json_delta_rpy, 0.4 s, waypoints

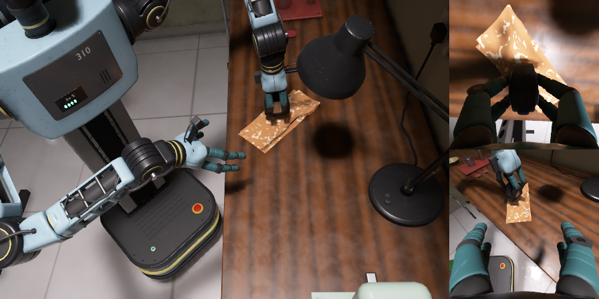R 398 150 150, -1 79 -62, 100 -5 -7, 112, tips 19 -66 131, 19 66 131, -19 65 131, -19 -66 131. L 361 392 67, 3 4 -100, 74 -67 0, 25, tips 19 20 130, 19 -21 131, -19 -21 131, -19 20 131. Camera 846 -116 854, -49 31 -81, 68 72 -14

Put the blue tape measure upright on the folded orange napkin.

{"right": {"position": {"x": 0.0, "y": -0.3, "z": 0.0}, "thumb": {"thumb_x": 0.0, "thumb_y": 0.1, "thumb_z": 0.2}, "index": {"index_x": 0.0, "index_y": 0.6, "index_z": 0.1}, "middle": {"middle_x": 0.0, "middle_y": -0.1, "middle_z": 0.1}, "ring": {"ring_x": 0.0, "ring_y": 0.0, "ring_z": 0.2}}, "left": {"position": {"x": 1.0, "y": -0.3, "z": -9.0}, "rotation": {"roll": -0.1, "pitch": -0.1, "yaw": -0.1}, "grip": 0.09, "thumb": {"thumb_x": 0.0, "thumb_y": -29.7, "thumb_z": -15.8}, "index": {"index_x": 0.0, "index_y": 45.0, "index_z": -31.4}, "middle": {"middle_x": 0.0, "middle_y": 44.8, "middle_z": -31.4}, "ring": {"ring_x": 0.0, "ring_y": -44.8, "ring_z": -30.9}}}
